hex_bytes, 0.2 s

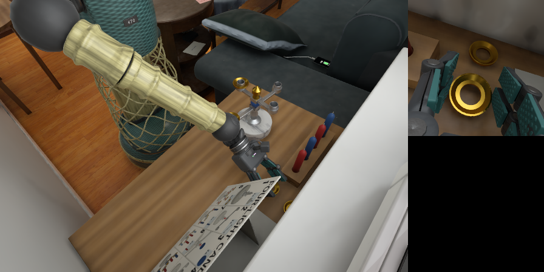R 149 698 324, 59 62 -52, -66 -1 -75, 55. Base. Camera 752, -7 80 60, 100 9 0

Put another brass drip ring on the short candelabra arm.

96279F6A17E17FB81295F800800800
